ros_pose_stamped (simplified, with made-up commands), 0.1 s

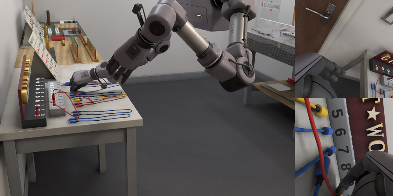R 436 -582 15, 26 -67 -69, 96 11 25, 1, tips 12 35 125, 21 59 127, 5 43 74, -11 40 66, -27 38 59. L 498 250 369, -33 -83 -46, -84 3 55, 96, tips 15 12 123, 26 -105 124, 5 -106 125, -16 -106 122, -40 -102 103. Base. Camera 961 1306 648, -43 -84 -34, -89 46 0
right_pose: {position: {x: 0.4361, y: -0.5820, z: 0.0146}, orientation: {x: 0.646, y: 0.654, z: -0.161, w: 0.359}}
right_gripper: {position: 0.0006}
right_thumb: {thumb_x: 0.0121, thumb_y: 0.0354, thumb_z: 0.1249}
right_index: {index_x: 0.0215, index_y: 0.0590, index_z: 0.1268}
right_middle: {middle_x: 0.0050, middle_y: 0.0430, middle_z: 0.0740}
right_ring: {ring_x: -0.0113, ring_y: 0.0398, ring_z: 0.0656}
right_little: {little_x: -0.0271, little_y: 0.0377, little_z: 0.0593}
left_pose: {position: {x: 0.4981, y: 0.2496, z: 0.3686}, orientation: {x: 0.685, y: -0.510, z: 0.136, w: 0.502}}
left_gripper: {position: 0.0960}
left_thumb: {thumb_x: 0.0151, thumb_y: 0.0120, thumb_z: 0.1231}
left_index: {index_x: 0.0259, index_y: -0.1054, index_z: 0.1244}
left_middle: {middle_x: 0.0050, middle_y: -0.1062, middle_z: 0.1253}
left_ring: {ring_x: -0.0161, ring_y: -0.1063, ring_z: 0.1217}
left_little: {little_x: -0.0397, little_y: -0.1021, little_z: 0.1032}
base: {forward: 0.0000, left: 0.0000, turn_left: 0.000}

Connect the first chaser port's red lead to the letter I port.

right_pose: {position: {x: 0.4339, y: -0.5825, z: 0.0155}, orientation: {x: 0.647, y: 0.655, z: -0.162, w: 0.356}}
right_gripper: {position: 0.0000}
right_thumb: {thumb_x: 0.0151, thumb_y: 0.0463, thumb_z: 0.1209}
right_index: {index_x: 0.0204, index_y: 0.0460, index_z: 0.1218}
right_middle: {middle_x: 0.0050, middle_y: 0.0430, middle_z: 0.0710}
right_ring: {ring_x: -0.0113, ring_y: 0.0398, ring_z: 0.0626}
right_little: {little_x: -0.0271, little_y: 0.0377, little_z: 0.0563}
left_pose: {position: {x: 0.4976, y: 0.2500, z: 0.3684}, orientation: {x: 0.685, y: -0.510, z: 0.136, w: 0.502}}
base: {forward: 0.0001, left: 0.0002, turn_left: 0.000}
